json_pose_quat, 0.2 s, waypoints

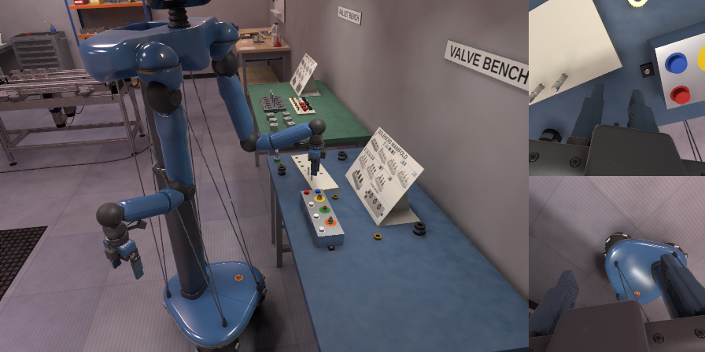R 43 -514 114, 0 0 -100, -99 12 0, 94. L 469 284 125, 0 0 -100, 0 -100 0, 30. Base. Camera 798 -1105 959, -33 79 -52, 93 37 -3
{"right": {"position": [0.043, -0.514, 0.114], "rotation": [0.000, 0.664, -0.748, -0.001], "gripper": 0.094}, "left": {"position": [0.469, 0.284, 0.125], "rotation": [0.002, 1.000, 0.001, 0.001], "gripper": 0.030}, "base": [0.000, 0.000, 0.000]}

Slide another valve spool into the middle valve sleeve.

{"left": {"position": [0.447, 0.328, 0.117], "rotation": [0.000, 1.000, 0.001, 0.000]}}
